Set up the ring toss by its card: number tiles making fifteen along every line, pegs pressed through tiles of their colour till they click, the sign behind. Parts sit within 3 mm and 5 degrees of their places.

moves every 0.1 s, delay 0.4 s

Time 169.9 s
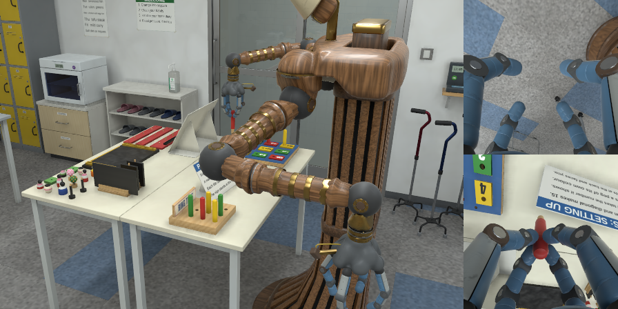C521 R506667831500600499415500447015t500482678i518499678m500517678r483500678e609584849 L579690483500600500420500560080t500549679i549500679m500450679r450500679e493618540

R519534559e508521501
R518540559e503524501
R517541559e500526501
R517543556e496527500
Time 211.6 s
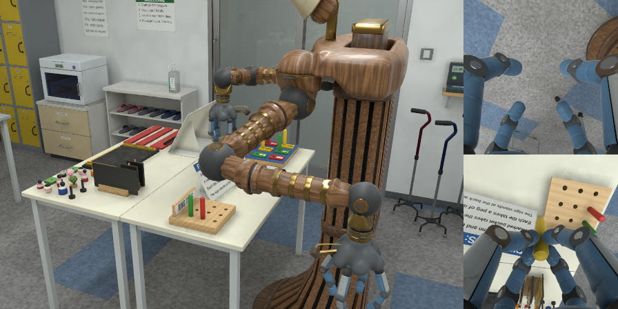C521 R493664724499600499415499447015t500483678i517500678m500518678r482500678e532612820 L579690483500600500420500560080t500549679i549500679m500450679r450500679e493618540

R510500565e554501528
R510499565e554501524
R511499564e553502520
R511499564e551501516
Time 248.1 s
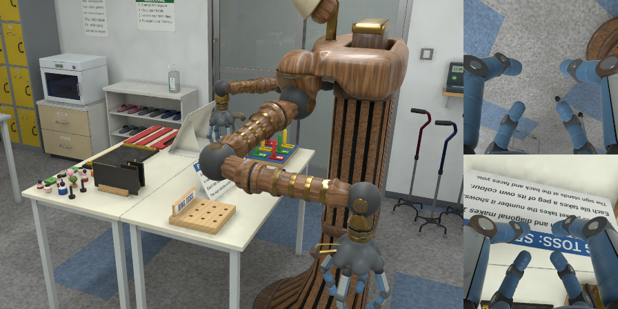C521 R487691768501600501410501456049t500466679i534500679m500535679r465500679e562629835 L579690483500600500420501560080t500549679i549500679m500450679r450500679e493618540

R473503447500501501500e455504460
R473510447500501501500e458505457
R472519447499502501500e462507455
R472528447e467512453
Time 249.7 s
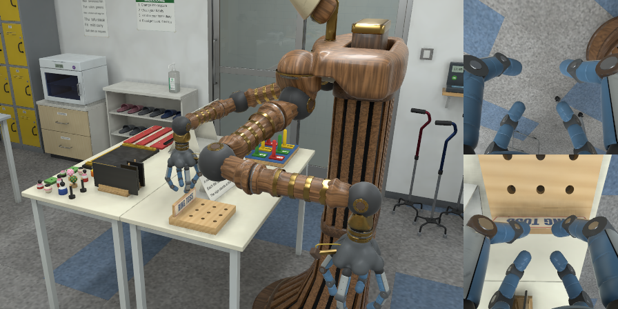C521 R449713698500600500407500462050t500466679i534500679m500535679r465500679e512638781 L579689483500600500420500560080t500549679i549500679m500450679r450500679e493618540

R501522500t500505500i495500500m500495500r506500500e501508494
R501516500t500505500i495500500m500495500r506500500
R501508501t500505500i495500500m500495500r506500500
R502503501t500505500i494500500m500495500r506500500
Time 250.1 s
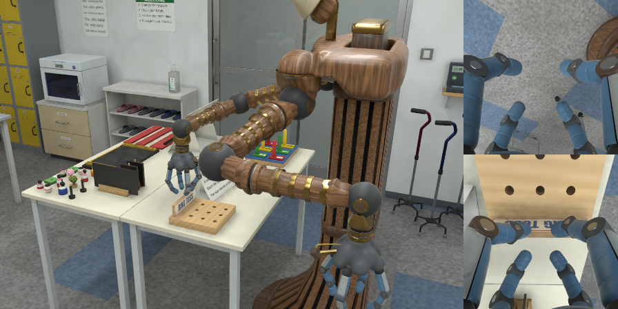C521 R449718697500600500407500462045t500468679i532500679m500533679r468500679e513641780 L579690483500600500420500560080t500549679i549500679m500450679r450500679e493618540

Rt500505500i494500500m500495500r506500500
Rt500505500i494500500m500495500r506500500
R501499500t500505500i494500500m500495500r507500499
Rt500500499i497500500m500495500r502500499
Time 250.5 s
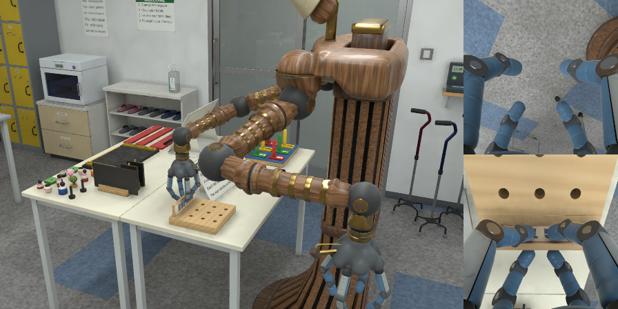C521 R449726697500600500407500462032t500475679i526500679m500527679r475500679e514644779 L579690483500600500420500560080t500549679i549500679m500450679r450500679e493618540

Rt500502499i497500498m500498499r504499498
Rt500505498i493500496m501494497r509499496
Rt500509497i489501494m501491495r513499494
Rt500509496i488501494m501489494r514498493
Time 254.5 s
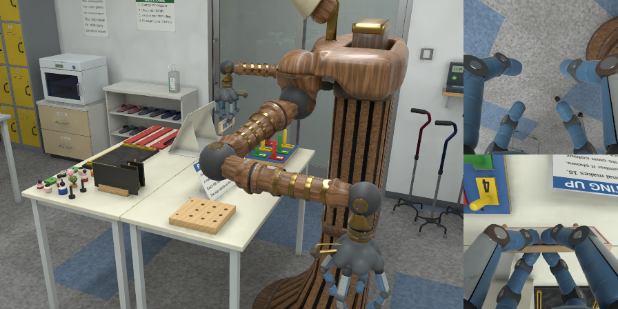C521 R498678845500600499407500463016t500482678i516498678m498518677r483502679e603615849 L579690483500600500420500560080t500549679i549500679m500450679r450500679e493618540

R520533559t499508496e502511498
R519539557t499508496e498514497
R518541554t499508496e494520495
R515543543t499508496e490524494
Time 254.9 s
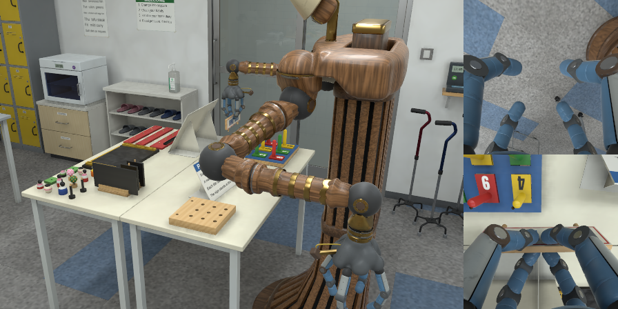C521 R506684872500600499407500463016t500482678i516498678m498518677r483502679e608616849 L579689483500600500420500560080t500549679i549500679m500450679r450500679e493618540

R511542531t499508496e489522494
R506536517t499508496e491516495
R502529507t499508496
R500519501t498508496
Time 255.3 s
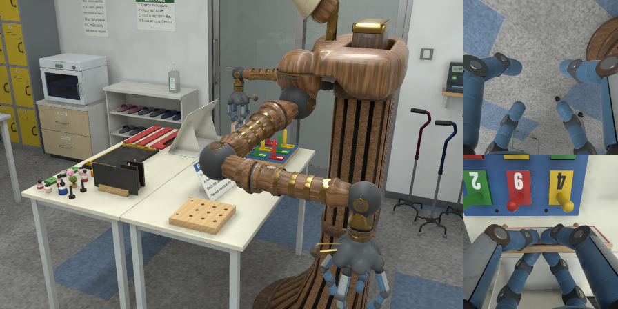C521 R515701896500600498407500464016t500483678i516498678m499518678r483502679e605624847 L579689483500600500420500560080t500549679i549500679m500450679r450500679e493618540

R500511499t498508496
R500504499t498508496
Rt498508496
Rt498508496
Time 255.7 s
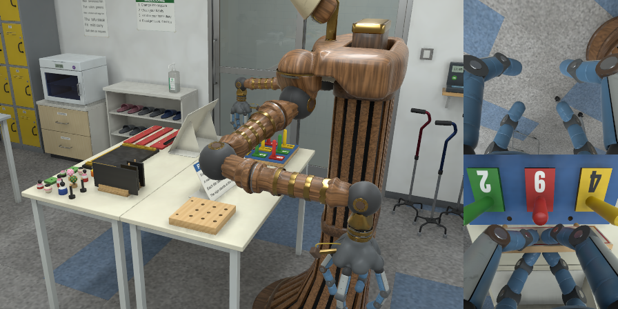C521 R517716904500600499407500464016t500483678i516498678m499518678r483503679e601630845 L579689484500600500420500560080t500549679i549500679m500450679r450500679e493618540

Rt498508495
Rt498508495
Rt498508496
Rt499508496
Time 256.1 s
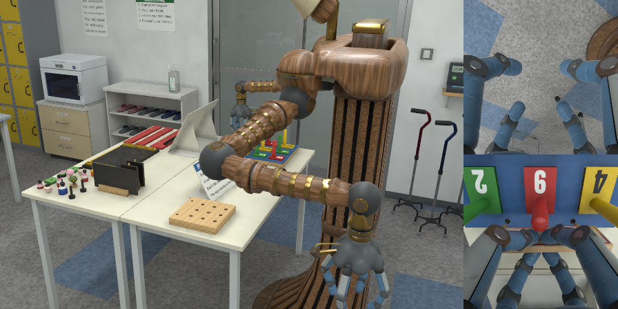C521 R517718903500600500407500464016t500483678i516498678m499518678r483503679e601631845 L579689483500600500420500560080t500549679i549500679m500450679r450500679e493618540

R500499499t499508496
Rt499508496
Rt499508496
Rt499508496
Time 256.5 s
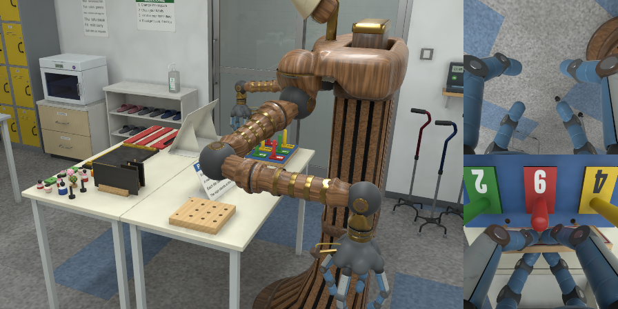C521 R517718903500600500407500464016t500483678i516498678m499518678r483503679e601631845 L579689483500600500420500560080t500549679i549500679m500450679r450500679e493618540

Rt499508496
R502502500500501501500t499508496
R502508500t499508495m507491495
R502511501500501501500t499508495
R502509500499501500500t499508496
R501506500500501500500t499508496
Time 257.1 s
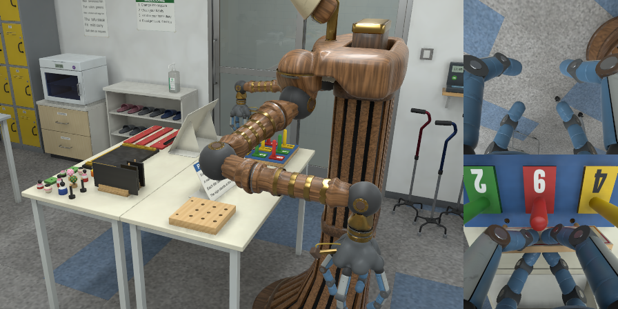C521 R517719903500600500407500464016t500483678i516498678m499518678r483503679e602632845 L579689483500600500420500560080t500549679i549500679m500450679r450500679e493618540

R501504500t499508496
R501503500t499508496
R501502500t499508496
R501502499t499508496
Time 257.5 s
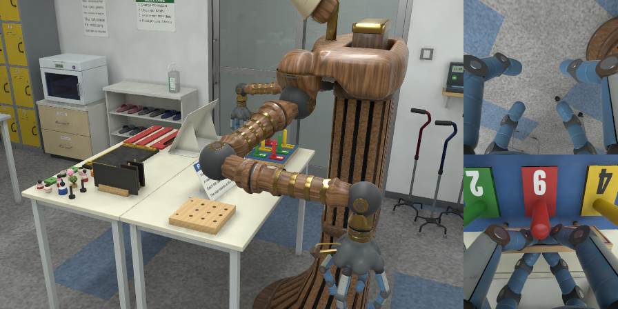C521 R517723903500600499406499465016t500483678i516498678m499518677r483503679e601634844 L579689483500600500420500560080t500549679i549500679m500450679r450500679e493618540

Rt499508496
Rt499508496
Rt499508496
Rt499508496
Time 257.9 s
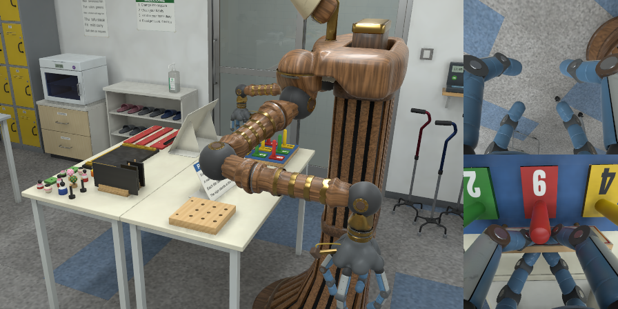C521 R517725903499600500406499466016t500483678i516498678m499518677r483503679e601635844 L579689483500600500420500560080t500549679i549500679m500450679r450500679e493618540

R501501500t499508495
R501505500t499508495
R501507500t499508496
R501507500t499508496
R501505500t499508496
Rt499508495
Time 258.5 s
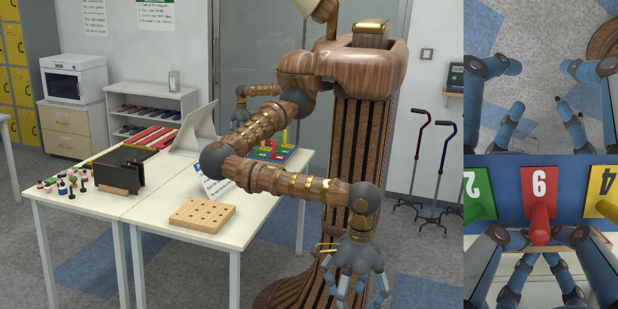C521 R517726903499600500406499466016t500483678i516498678m499518678r483503679e600635843 L579689483500600500420500560080t500549679i549500679m500450679r450500679e493618540

Rt499508495r511491494
Rt499508496
Rt499508496m507492496
Rt499504498i496504498m504496498r506496497
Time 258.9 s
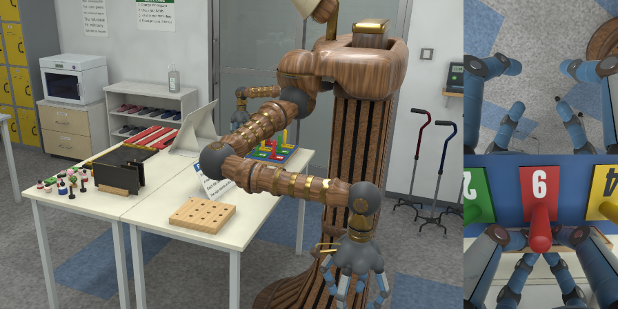C521 R517728903499600500406499466016t500483678i516498678m499518677r483503679e600636843 L579689483500600500420500560080t500549679i549500679m500450679r450500679e493618540

R501500500t500500499i499500500m500499500r501500500
Rt500499500i501500500m500501500r499500500
R501500500t500498500i502501500m501502500r498499500
Rt500498500i503501500m501502500
R501499500t500497500i503501500m501503500r497499500
R501495500t500491500i510502500m501510500r489498499
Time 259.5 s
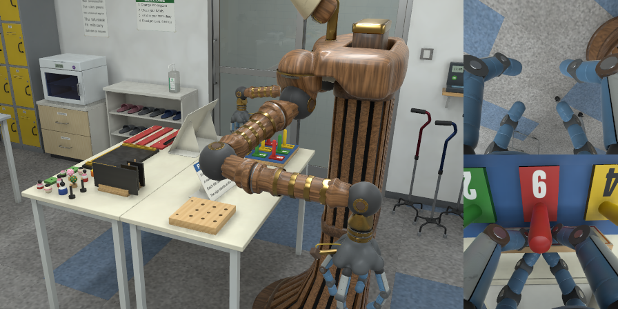C521 R517728903499600500406499466018t500481678i517497678m498519678r482504679e600636843 L579690483500600500420500560080t500549679i549500679m500450679r450500679e493618540

R501488500t500485501i515502501m501515501r483498500e501491503
R501477500t500483500i519501501m501519501r481498500
R501466500t500483500i519501501m501519501r482499501
R501459499t500488500i515500500m501514500r486499500
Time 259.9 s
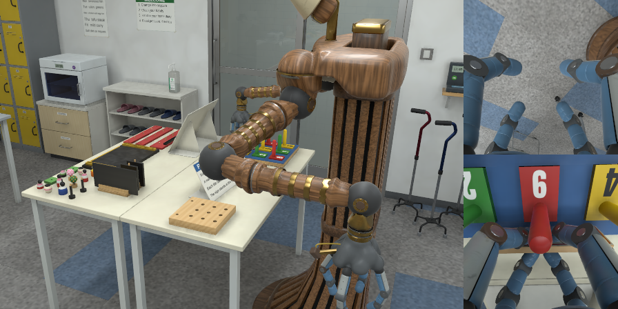C521 R517727904499600500406499466027t500476678i522498678m499523678r478502678e600636843 L579689483500600500420500560080t500549679i549500679m500450679r450500679e493618540

R501457499m500507500e505479507
R506456501i504500500m500503500e508477507
R513456501t500499500e513479506
R524459502e523481504
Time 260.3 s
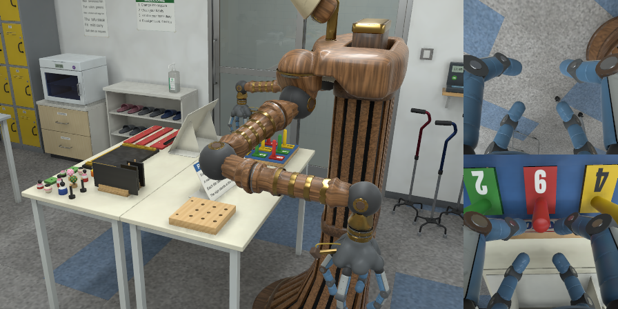C521 R517716904499600500406499466066t500457679i541500679m500543679r458501679e602631845 L579689483500600500420500560080t500549679i549500679m500450679r450500679e493618540

R536464504
R541474505
R541487505
R533496503
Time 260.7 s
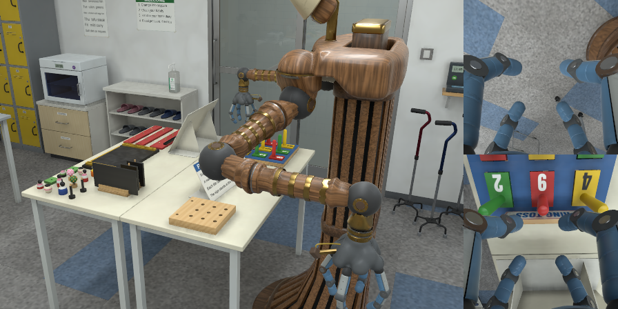C521 R522695904499600500406499466075t500453679i547500678m500548679r452500678e611620848 L579689483500600500420500560080t500549679i549500679m500450679r450500679e493618540

R522500502500500499500
R512500501e506496500
hold
hold
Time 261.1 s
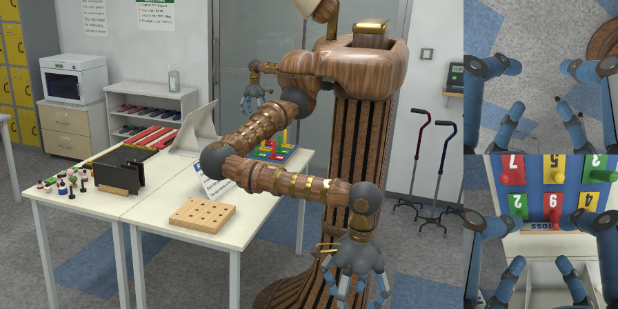C521 R539688906499600500406499466076t500452679i547500678m500548679r452500678e626618847 L579689483500600500420500560080t500549679i549500679m500450679r450500679e493618540

hold
hold
hold
hold
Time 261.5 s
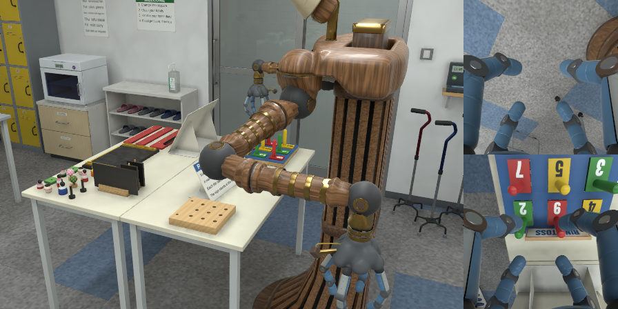C521 R542688906500600500406500466076t500452679i547500678m500548679r452500678e628617847 L579689483500600500420500560080t500549679i549500679m500450679r450500679e492618540

hold
hold
hold
hold
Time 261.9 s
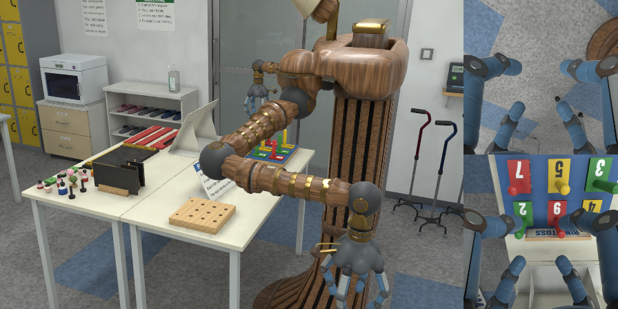C521 R542688906500600500406500466076t500452679i547500678m500548679r452500678e628617847 L579689483500600500420500560080t500549679i549500679m500450679r450500679e492618540

hold
hold
hold
hold
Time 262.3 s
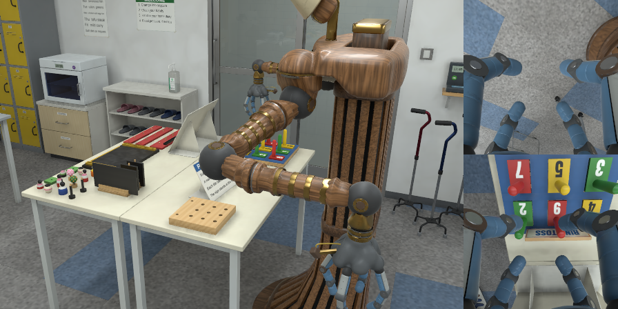C521 R542688906500600500406500466076t500452679i547500678m500548679r452500678e628617847 L579689483500600500420500560080t500549679i549500679m500450679r450500679e492618540

done
